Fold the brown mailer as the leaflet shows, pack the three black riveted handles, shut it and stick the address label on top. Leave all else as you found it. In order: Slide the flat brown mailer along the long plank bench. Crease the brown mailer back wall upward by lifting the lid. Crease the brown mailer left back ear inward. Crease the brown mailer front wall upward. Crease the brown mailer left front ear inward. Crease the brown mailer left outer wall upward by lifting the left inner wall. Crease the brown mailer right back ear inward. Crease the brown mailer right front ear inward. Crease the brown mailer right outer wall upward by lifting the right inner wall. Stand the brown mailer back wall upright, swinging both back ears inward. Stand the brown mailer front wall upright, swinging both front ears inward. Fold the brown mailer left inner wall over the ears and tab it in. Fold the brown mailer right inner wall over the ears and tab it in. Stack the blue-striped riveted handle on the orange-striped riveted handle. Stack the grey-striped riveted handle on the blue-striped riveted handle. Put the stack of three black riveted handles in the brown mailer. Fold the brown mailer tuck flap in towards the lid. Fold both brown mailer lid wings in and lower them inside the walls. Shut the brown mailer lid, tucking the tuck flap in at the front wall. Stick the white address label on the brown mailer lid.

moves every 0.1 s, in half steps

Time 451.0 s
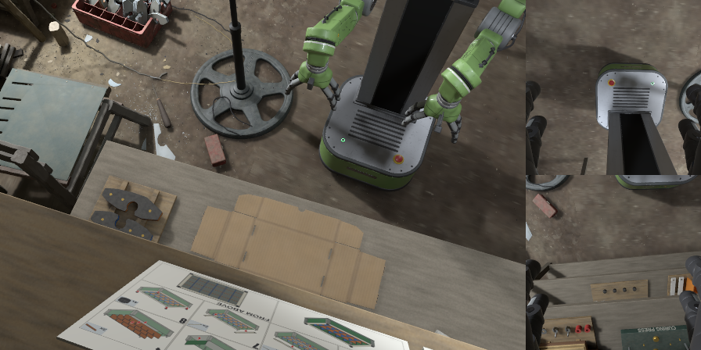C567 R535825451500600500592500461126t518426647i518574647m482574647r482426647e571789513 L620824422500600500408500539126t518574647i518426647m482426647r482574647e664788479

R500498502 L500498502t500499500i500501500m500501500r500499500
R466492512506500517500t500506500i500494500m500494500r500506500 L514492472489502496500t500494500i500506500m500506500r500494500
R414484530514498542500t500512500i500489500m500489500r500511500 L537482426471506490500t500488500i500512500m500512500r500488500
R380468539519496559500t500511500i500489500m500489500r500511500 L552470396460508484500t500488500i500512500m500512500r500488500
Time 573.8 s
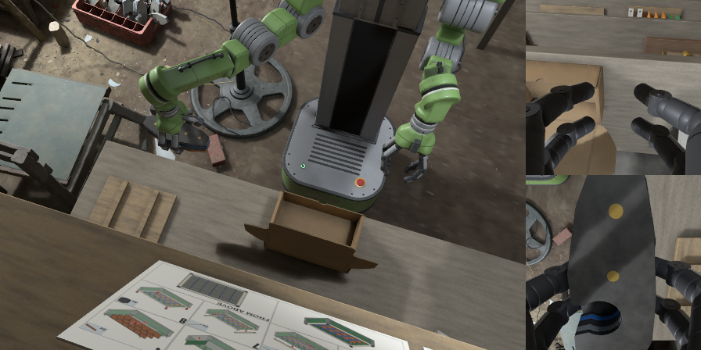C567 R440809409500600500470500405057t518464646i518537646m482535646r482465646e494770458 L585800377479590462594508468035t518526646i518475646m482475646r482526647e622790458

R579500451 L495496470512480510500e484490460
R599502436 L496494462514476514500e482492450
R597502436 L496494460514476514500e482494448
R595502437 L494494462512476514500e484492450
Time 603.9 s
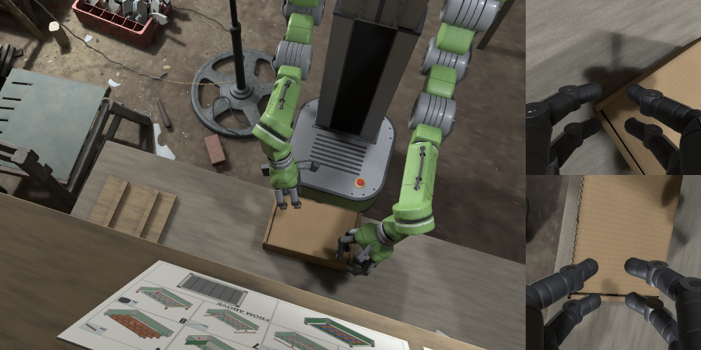C567 R512810362523592468493469405024t519479646i518519645m482519646r482479646e520781451 L553811325459590483441487579020t518518646i518482646m482482646r482519646e603773403

R361492489460470476500m500504501r500497501 L579472605463544459500t500499500i500501500m500501500r500499500
R363496491451478483500 L579474603465540459500t500496499i500505499m500506498r500495499
R367500490444484489500 L574476600470536460500t500504501i500497501m500497501r500502501
R373504491443494497500i500501500 L571476594474532462500t500503501r500502501
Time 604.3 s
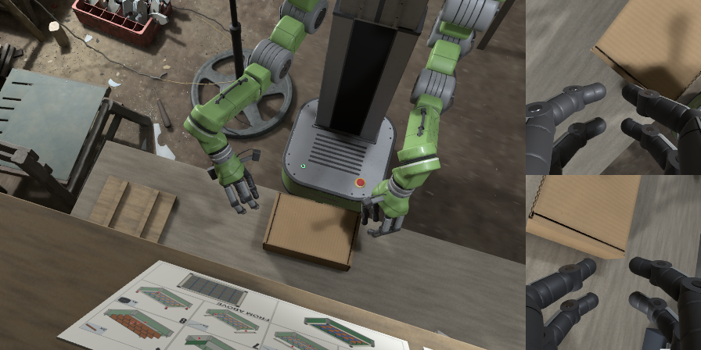C567 R484809359540572443501438422029t519477646i518522647m482523646r482477646e505785454 L570806345478592468465523591015t518516646i518485646m482485645r482516645e609781426

R379508490444502505500 L564480585476526465500
R387514489446510515500 L543488554486516476500r500501501
R393516490447516520500
R395518488447522522500
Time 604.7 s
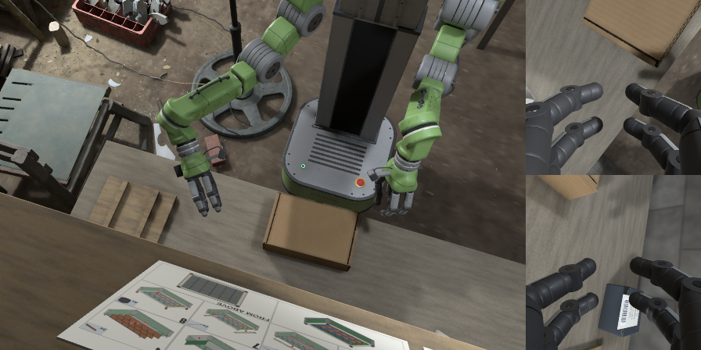C567 R460810357530548417504413451030t519477646i518523647m482523646r482477646e498793459 L577803354487591461478535591019t518518647i518483646m482482646r482518646e613785438

R403518489450522520500
R438514493470514513500
Re499522504
R502500502498502502500
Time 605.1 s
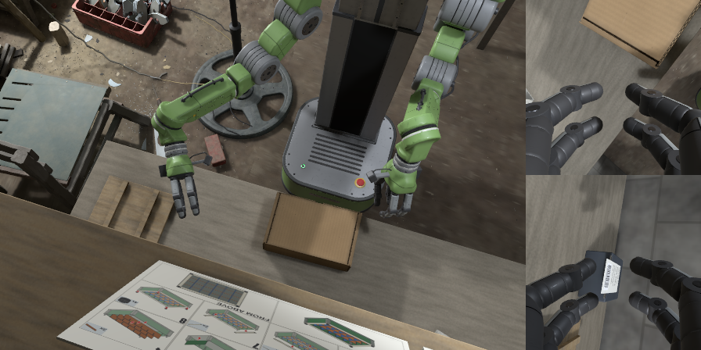C567 R448812355520534408507406467030t519477646i518523647m482523646r482477646e496798462 L576804353487592462478535591019t518518647i518483646m482482646r482518647e613784438

hold
hold
R504498499
hold
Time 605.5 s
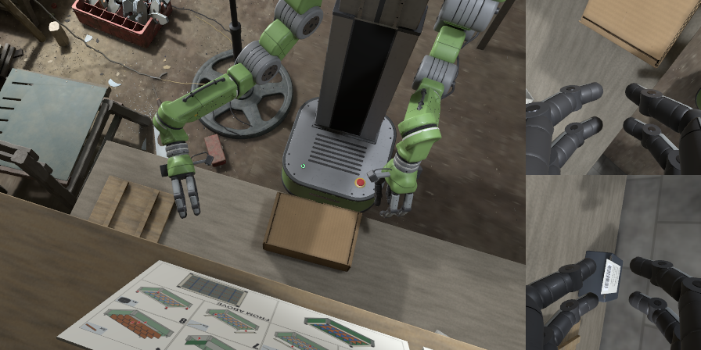C567 R449812355519534408508406467030t519477646i518523647m482523646r482477646e496798462 L577804353487592462478535591019t518518647i518483646m482482646r482518647e613784438

R504498499
L502500502
Re500498498 Le497508494
Re502506500
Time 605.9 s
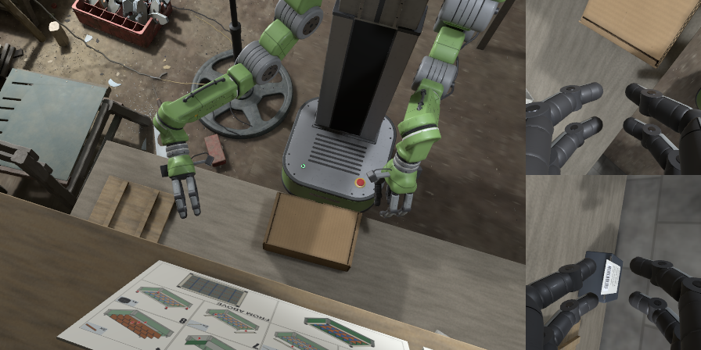C567 R449812355519534408508406467030t519477646i518523647m482523646r482477646e496798462 L577804353487592462478535591019t518518647i518483646m482482646r482518647e613785438

hold
R502498500
B503499500
B513496499
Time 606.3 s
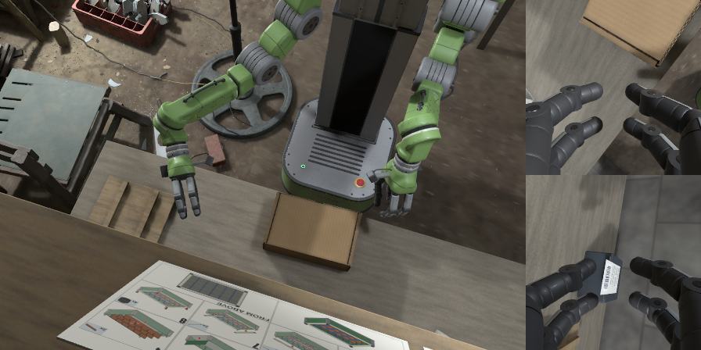C567 R449812355519534408508406467030t519477646i518523647m482523646r482477646e496798461 L577804353487592462478535591019t518518647i518483646m482482646r482518647e613785437

B526492498
B535489498
B535490498
B527492499
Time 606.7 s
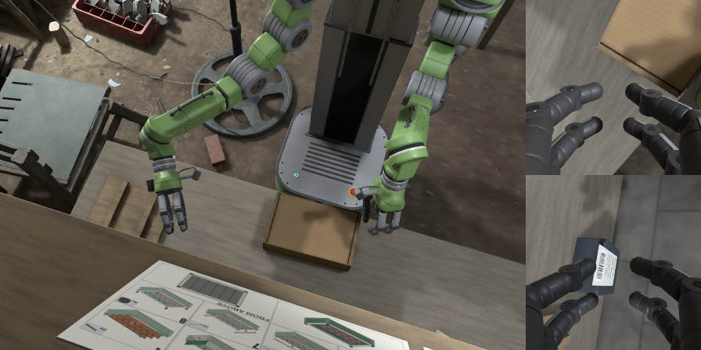C567 R439813343519534408507406466030t519477646i518523647m482523646r482477646e488798451 L567804340487592462479534591019t518518647i518483646m482482646r482518647e605785426

hold
hold
hold
R510486513
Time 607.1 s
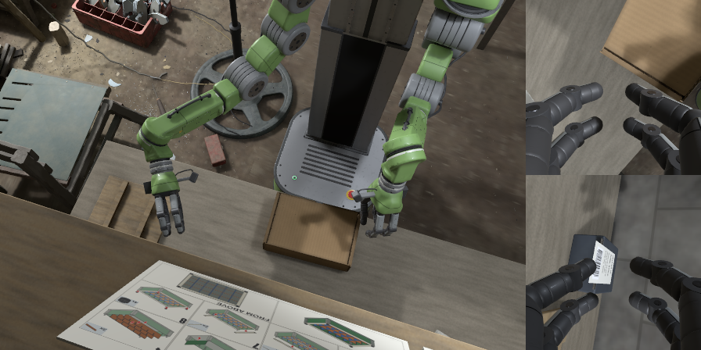C567 R439811344519533408508406467030t519477646i518523647m482523646r482477646e487799449 L567803342487591462479535591019t518518647i518483646m482482646r482518647e603785425

hold
L492508485
hold
hold
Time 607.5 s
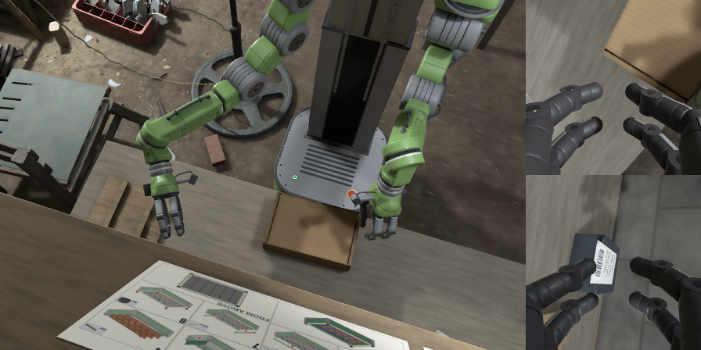C567 R438813342519534408507406466030t519477646i518523647m482523646r482477646e486798449 L566804339487592463479534591019t518518647i518483646m482482646r482518647e603785424

hold
hold
hold
R507530481492500499500
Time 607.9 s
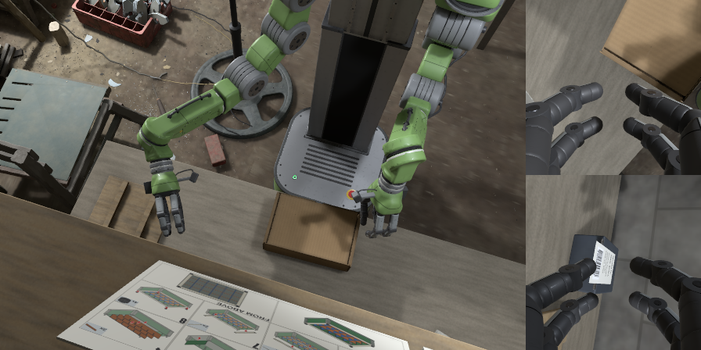C567 R439812343519533408508406468030t519477646i518523647m482523646r482477646e487799449 L567803341487592462479535591019t518518647i518483646m482482646r482518647e603785424

R512562460485500496500
R515574453483500497500
R515560457483500497500
R516546459486502498500
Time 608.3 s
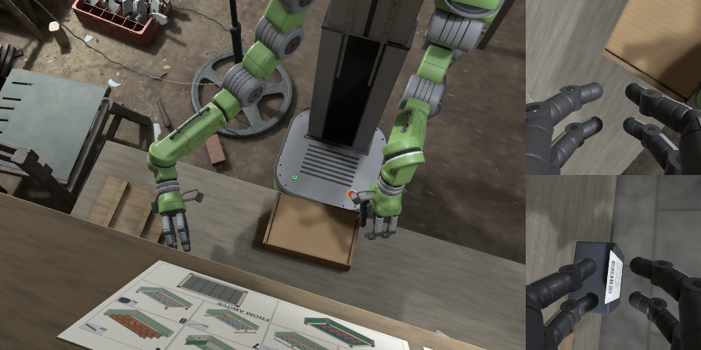C567 R441826333520522404505402479030t519477646i518523647m482523646r482477646e486800445 L566804340487592462479535591019t518518647i518483646m482482646r482518647e603785424

R514530461488502498500
R508514476
hold
hold
hold
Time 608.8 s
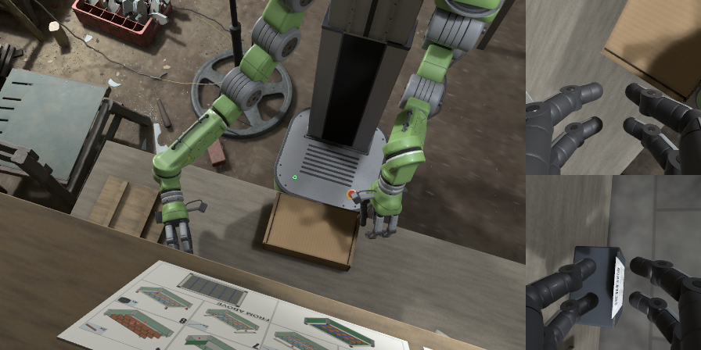C567 R443829328519518403504402483030t519477646i518523647m482523646r482477646e484800442 L566804340487592462479535591019t518518647i518483646m482482646r482518647e603785424

R501500480496500501500t500502500i500497500m500498500r500502500
R499502458t500505500i500494500m500495500r500504500
R499502445496500499500
R500504449496500499500t500504500i500494500m500495500r500504500
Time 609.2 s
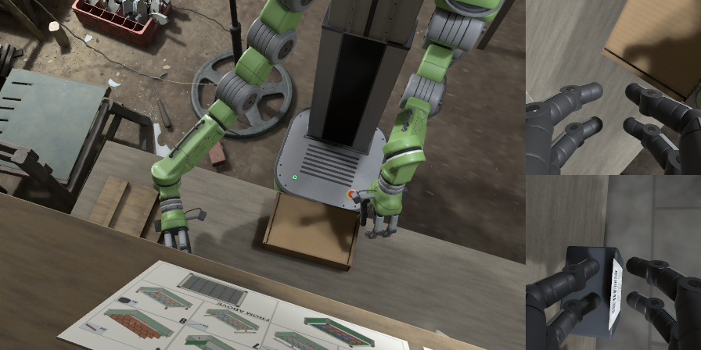C567 R442830321520515403504401485022t519481646i518519647m482519646r482480646e480796435 L566804340487592462479535591019t518518647i518483646m482482646r482518647e603785424

R501502469t500504500i500494500m500495500r500504500
R502498489t500504500i500494500m500495500r500504500
Rt500504500i500494499m500495500r500504500
Rt500504500i500494499m500495500r500504500
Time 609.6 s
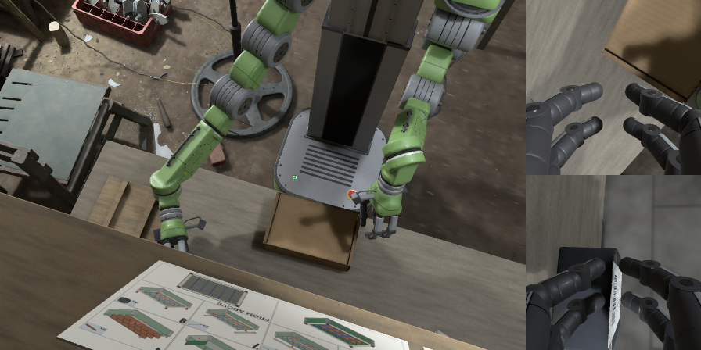C567 R442830317520514403504401487010t519486646i518512647m482514647r482484646e478792431 L566804340487592462479535591019t518518647i518483646m482482646r482518647e603785424

Rt500504500i500495500m500495500r500504500
Rt500504500i500496500m500495500r500504500
Rt500504500i500496500m500495500r500504500
Rt500504500i500496500m500495500r500504500
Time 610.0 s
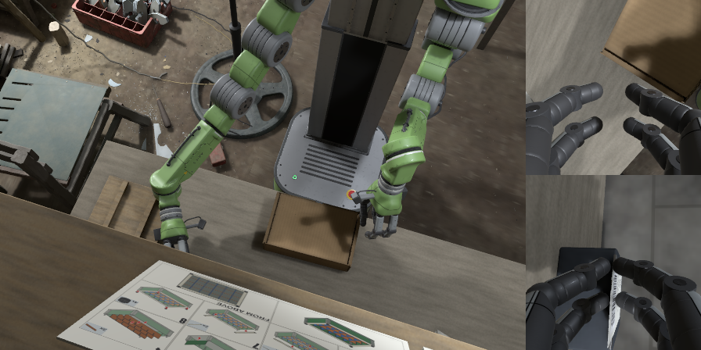C567 R442830317520514403504401487000t519491646i518507646m482508647r482489646e478792431 L566804340487592462479535591019t518518647i518483646m482482646r482518647e603785424

Rt500504500m500496500r500504500
Rt500504500m500497500r500504500
Rm500500499r500504501
Rt500501499m500498499r500501500
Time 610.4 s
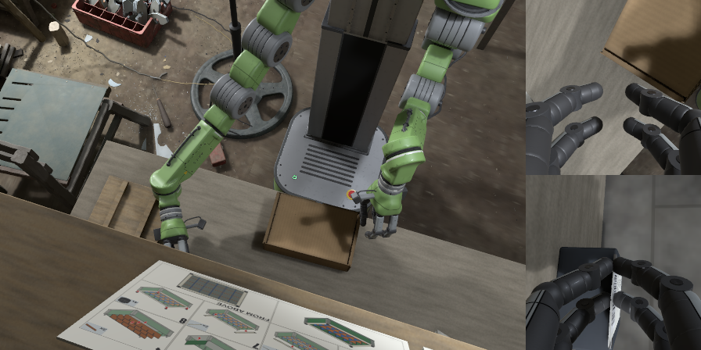C567 R442830317520514403504401487000t519493647i518507647m482507647r482492647e478792431 L566804340487592462479535591019t518518647i518483646m482482646r482518647e603785424

Rt500504498i500493497m500493497r500505498
Rr500504497
R503494504i500493497r500505497
R504476512i500493497
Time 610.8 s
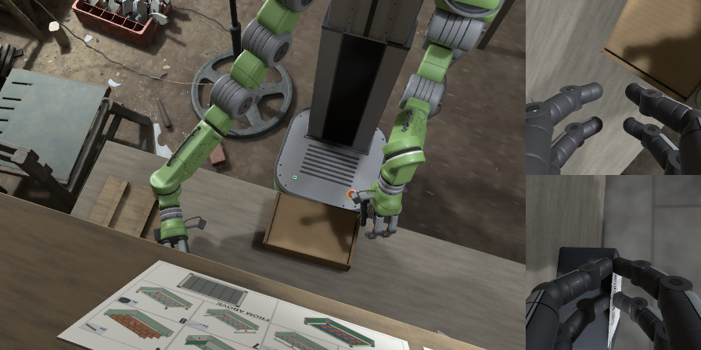C567 R442830317520514403504401487000t519493647i518506647m482505647r482491647e478792431 L566804340487592462479535591019t518518647i518483646m482482646r482518647e603785424

R504458526m500494498
R502448548502500502500
R496444565502500502500
R490446575504500501500r500506498
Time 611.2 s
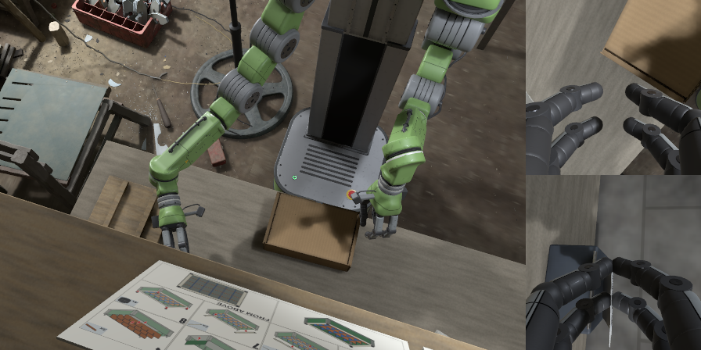C567 R442821325519516403504401485000t519493647i518506647m482504646r482491647e484798440 L566804340487592462479535591019t518518647i518483646m482482646r482518647e603785424

R486450579506500501500i500494497m500495498
R485452581506498501500t500506498i500491496m500493497r500508497
R484456578504498501500t500510495i500485492m500487493r500515493
R490472550t500512494i500482491m500484492r500518492
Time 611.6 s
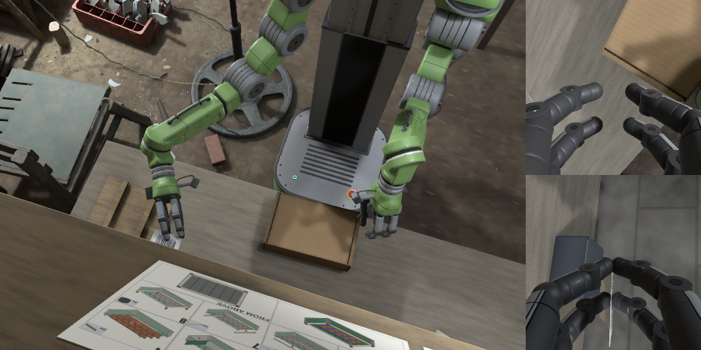C567 R439811341519520404505402480000t519494647i518505647m482504646r482491647e487801450 L566804340487592462479535591019t518518647i518483646m482482646r482518647e603785424

Rt500512494
R502496502500500500500m500484492r500517492
hold
hold
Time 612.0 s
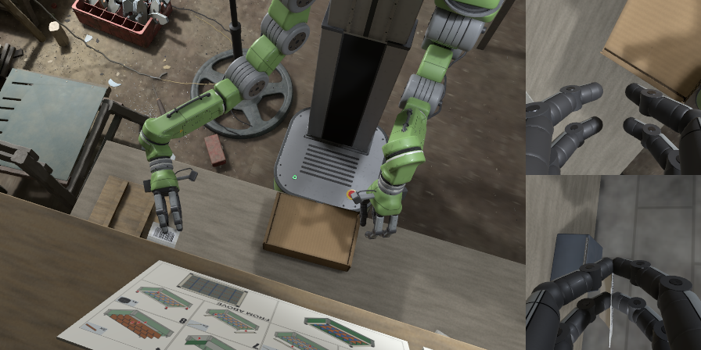C567 R438810344519521404505402480000t519494646i518505647m482503646r482492647e487801451 L566804340487592462479535591019t518518647i518483646m482482646r482518647e603785424

hold
B491503500
B477508499
B465513498
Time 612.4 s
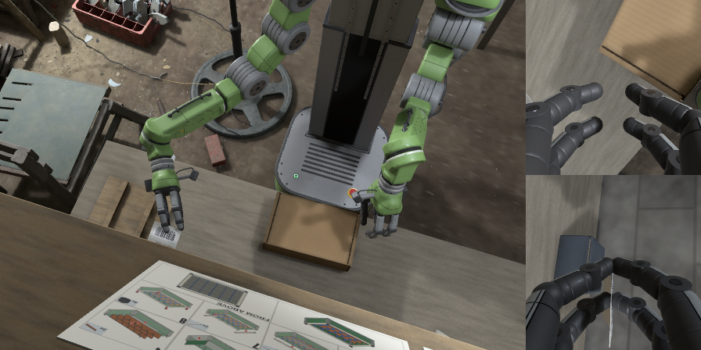C567 R439811346519521404505402479000t519494646i518505647m482503646r482492647e490801454 L567805342488592463479534592019t518518647i518483646m482482646r482518647e605785427

B464513498
B473510499
hold
R489514486
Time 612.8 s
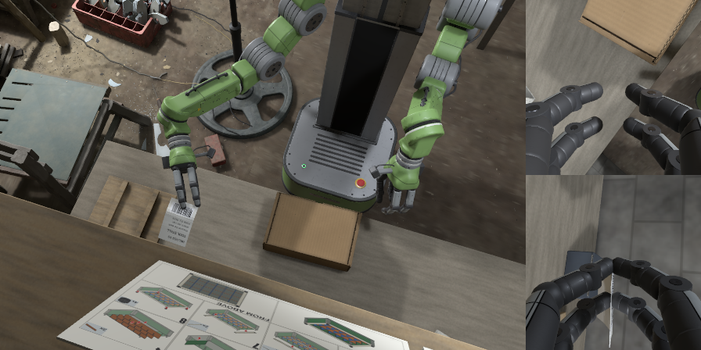C567 R450807360518520404506402481000t519494646i518505647m482503646r482492647e497801464 L578802355486591461479536591019t518518647i518483646m482482646r482518647e613785436

hold
hold
hold
hold
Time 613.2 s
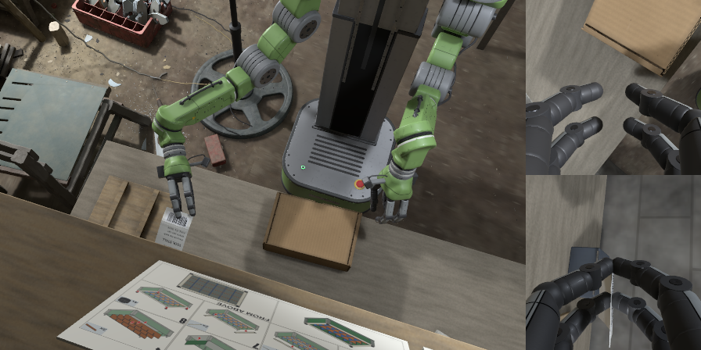C567 R446811355519521404505402480000t519494646i518505647m482503646r482492647e497801463 L574805350488592463479534592019t518518647i518483646m482482646r482518647e612785435

hold
hold
hold
hold
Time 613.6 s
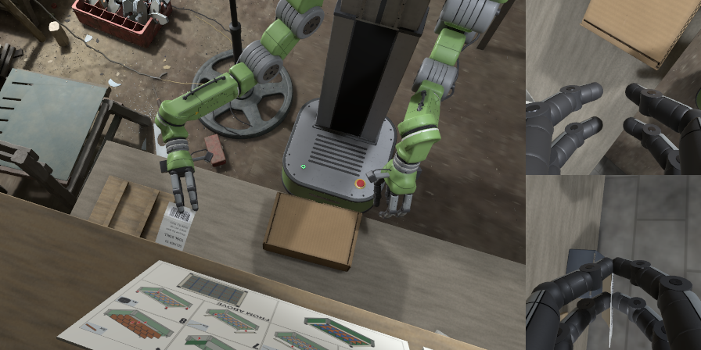C567 R448809357518520404505402480000t519494646i518505647m482503646r482492647e497801463 L576804353487592462479535591019t518518647i518483646m482482646r482518647e612785436

R521488458521500492500 L491506481505484505500
R548472423542498487500 L487508468508468513500
R575466417545498489500 L485510458511460516500
R594480434537498490500 L485512456511460516500
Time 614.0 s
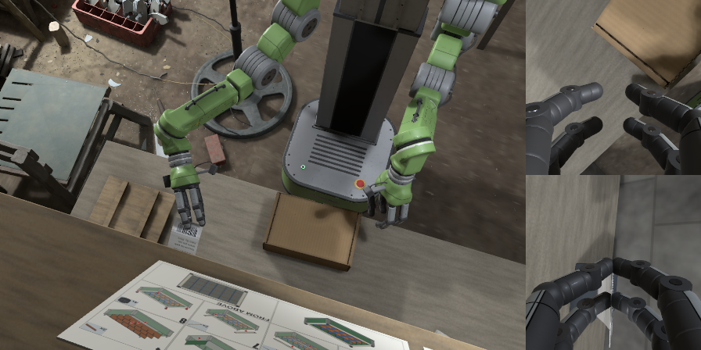C567 R455807344522539411499409459000t519494646i518505647m482503646r482492647e496794454 L572806346487593465461528588019t518518647i518483646m482482646r482518647e610783430

R609490458525500492500 L483512456511460514500
R614492479515500493500 L481510459511460514500
R619496494507498495500 L479510461511462516500
R618498501 L477510461511462516500
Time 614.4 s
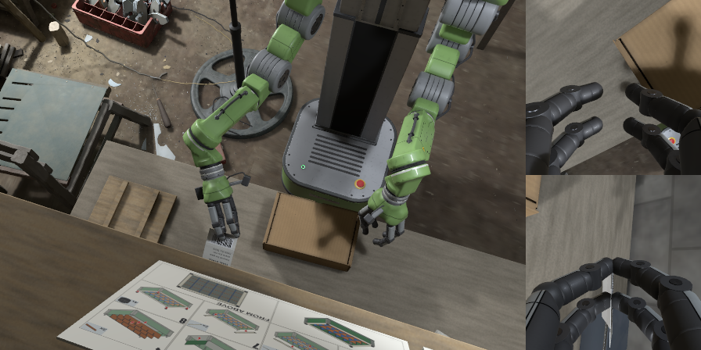C567 R479806338524550417495415448000t519494646i518505647m482503646r482492647e505794452 L568808337487594470435515574019t518518647i518483646m482482646r482518647e606779421

R615504511496496499500 L469512463511462514500
R611506520492496499500 L460512466510462512500
R605508531486498500500 L446510479508470509500
R600508540482498503500 L438508492505476503500
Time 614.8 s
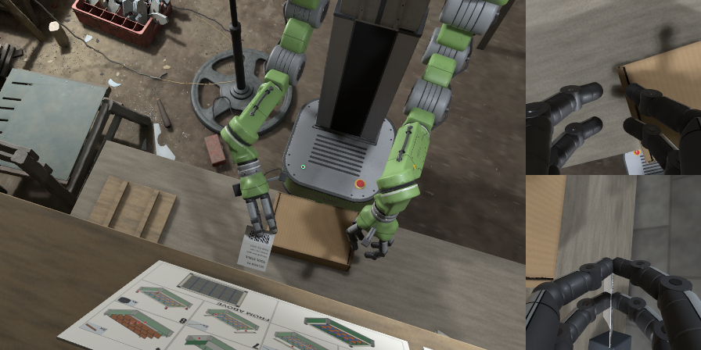C567 R502807341525546415495412452000t519494646i518505647m482503646r482492647e517800462 L560811330486596474417503556019t518518647i518483646m482482646r482518647e601774413

R597510547478498504500 L433506501504482501500
R595510547478498504500 L436504505504486501500
R593514547478498504500 L436506505504486499500
R591514546482496503500 L436508503504486499500
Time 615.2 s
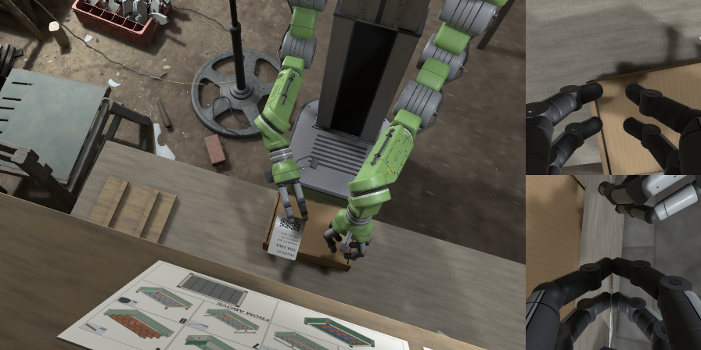C567 R522809350524533409499406465000t519494646i518505647m482503646r482492647e526806480 L546813330490597476411502545019t518518647i518483646m482482646r482518647e593770409

R571520537500496498500 L436506503504486499500e458486481
R545524527521498492500 L438506502504486501500
R523530516540500487500 L438506502502486502500
R508534513552500485500 L436506503502486502500
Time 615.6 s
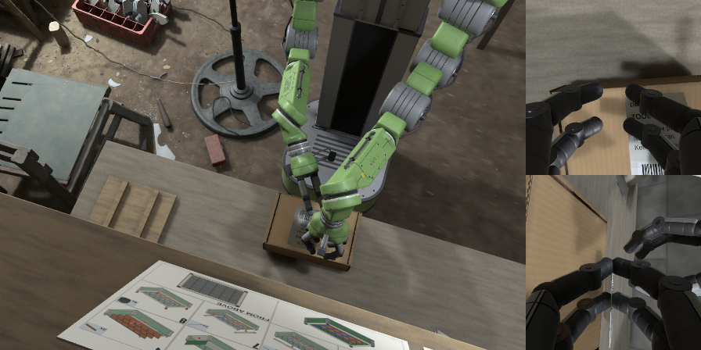C567 R533814356527543414495411455000t519494646i518505647m482503646r482492647e528805485 L533815330492597479407500536019t518518647i518483646m482482646r482518647e584766405

R504534510558498484500 L436506505504486499500
R502532510556498485500 L442504504504488499500
R501520508537500490500 L464502504502492502500
hold
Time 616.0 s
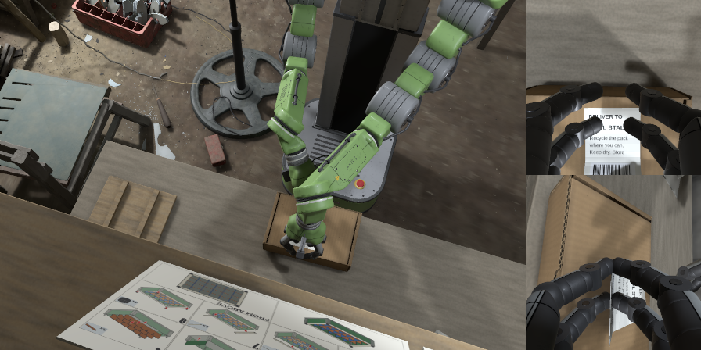C567 R533822358533567433487433427000t519494646i518505647m482503646r482492647e526800474 L521816330495598481404500528019t518518647i518483646m482482646r482518647e576759401

L503498504
hold
hold
hold
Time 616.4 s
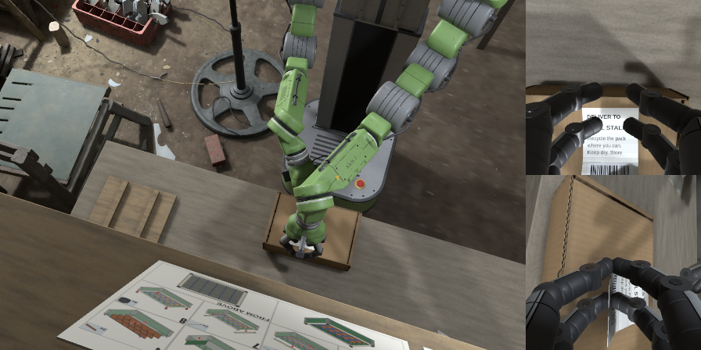C567 R533822358533567434487434426000t519494646i518505647m482503646r482492647e526800473 L521816331494598481404499527019t518518647i518483646m482482646r482518647e576759401

L505524505502500500500
L508546509506500497500
L510552509
L505538505502500500500
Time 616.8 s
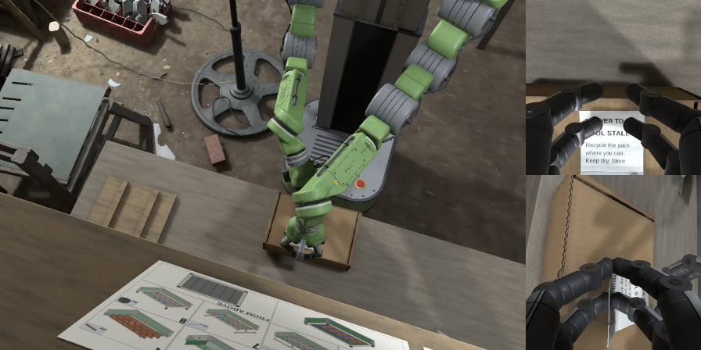C567 R533822358533568434487434426000t519494646i518505647m482503646r482492647e526800473 L522823332495598483404500527019t518518647i518483646m482482646r482518647e576762401

L506530509502500500500
L504518512504500499500
L507514517506500499500
L510514521506500499500m500499501
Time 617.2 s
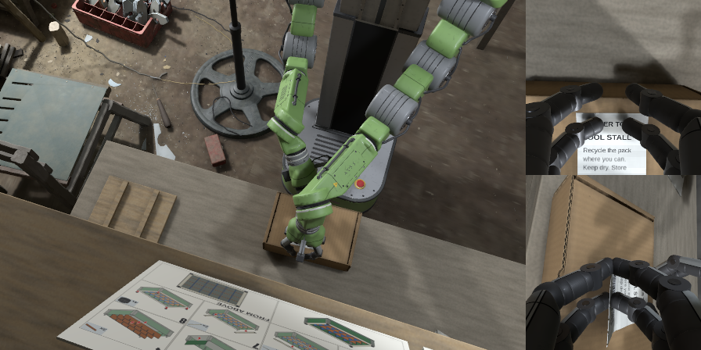C567 R533822359533567434487434426000t519496646i518503646m482503646r482492647e526800473 L523826333495599485404499527019t518518647i518483646m482483645r482516646e576763401

Lr500502501
L506512509m500497502r500503502
hold
Lm500496502
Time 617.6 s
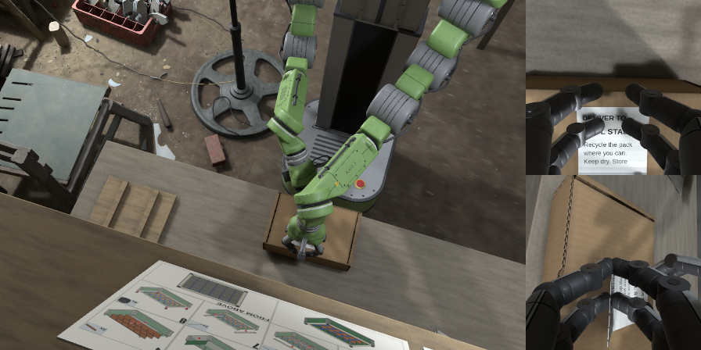C567 R533822359533568434487434426000t519495646i518503646m482503646r482492647e526800473 L523826334495599487404499527019t518518647i518483646m482484645r482516646e576763402

Rm500485492r500516492 Lr500504502
Rt500505497i500491495m500491495r500511495 Lm500495503
Rt500496499i500503499m500503499r500500498 Lr500505502
Rt500490501i500512501m500512501r500493500 Lm500494503
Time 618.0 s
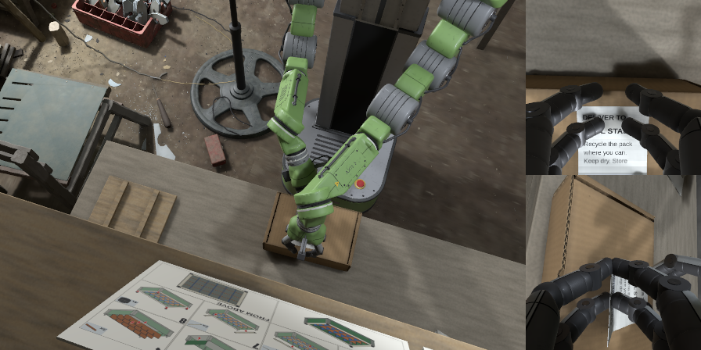C567 R533822359533567434487434426000t519494646i518503645m482504646r482492646e526800473 L523826334495599487404499527019t518518647i518483646m482484646r482516646e576763402

Rt500490501i500513501m500513501r500491500 Lr500505502
Rm500511501r500491501 Lm500493503r500505502
Rm500505500r500493500 Lm500492503r500506502
Rm500501500r500495500
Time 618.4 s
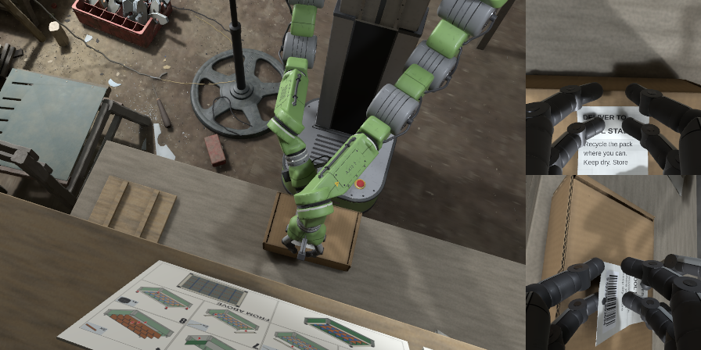C567 R533822358533567434487434426015t519485647i518515646m482516646r482484647e526800473 L523826334495599487404499527019t518518647i518483646m482485646r482517646e576763401

Lm500491503
Lr500507502
Rr500499500 Lm500490503
R503496508
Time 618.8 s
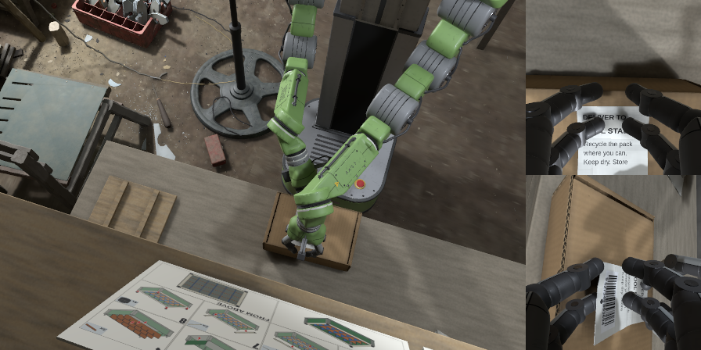C567 R533822358533567434487434426016t519484647i518516647m482516646r482482647e526800473 L523826334495599487404499527019t518518647i518483646m482484646r482517646e576763401

R504496512 Lm500489503
R505496515r500499500 Lr500507503
R506496521r500499500
R508496525 Lm500489504r500507503
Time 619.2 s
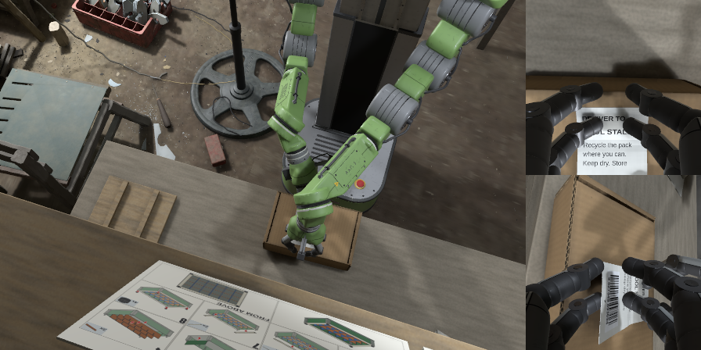C567 R534821360533567434487434426016t519484647i518516647m482516646r482484647e526800475 L523826335495599487404499527019t518518647i518483646m482481647r482519647e576763402

R508496525 Lm500491503r500506502
R505496515 Lm500494502
R503500508 Lr500503501
Lm500496502
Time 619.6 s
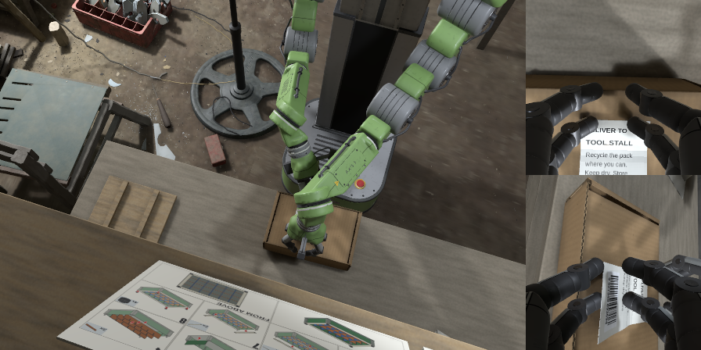C567 R535821364533567434487434426016t519484647i518516647m482516646r482483647e526800478 L523826335495599487404499527019t518518647i518483646m482477648r482522648e576762401

Lm500498501r500501500
R503496504503502504500 L505514505r500499500
R511486518507520517500 L507514517m500499501
R512472535511534531500r500501500 L511514531498500500500m500500501r500498500
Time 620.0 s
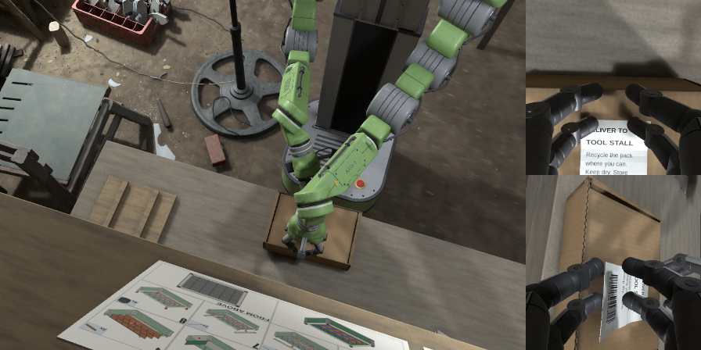C567 R535821365526570434486435425016t519484647i518516647m482516646r482483647e527800479 L523826335496599487404499527020t518518647i518483646m482478647r482521648e577763402

R476460540514528526500 L515512542496500501500m500501501r500498500
R431452536520512513500 L515512544
R404454530525500504500 L513512540498500500500m500500501r500499500
R397456527524496500500e491476473 L511510539498500500500e518532534
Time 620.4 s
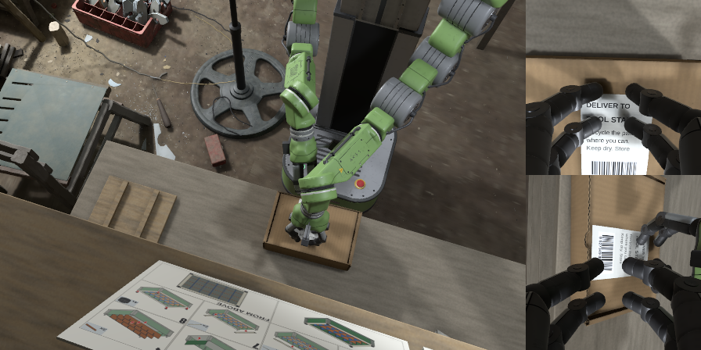C567 R524812373510581442485444419016t519484647i518516647m482516646r482484647e527794478 L526826343495599485404499527020t518518647i518483646m482481647r482519647e581768410

R395456528524496498500 L511510539r500499500
R403456526524496498500 L511510541
R438470518516496499500 L513512542m500498501
R477488510 L515510542r500500499
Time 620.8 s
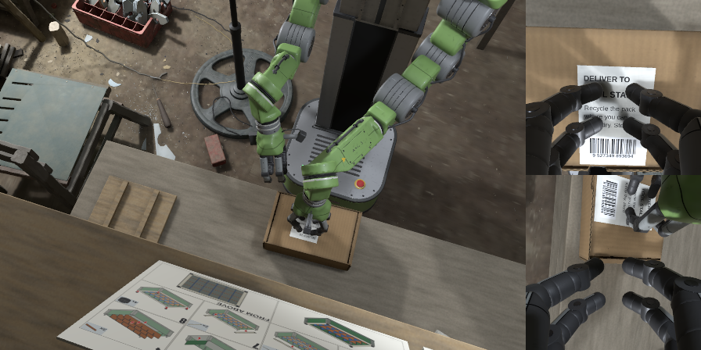C567 R505805378513588454486456411016t519484647i518516647m482516646r482484647e522786470 L527827350495599484404499527020t518518647i518483646m482483647r482517647e584772416

L515508540
L515508540m500497501r500501500
L512508538
L512506537
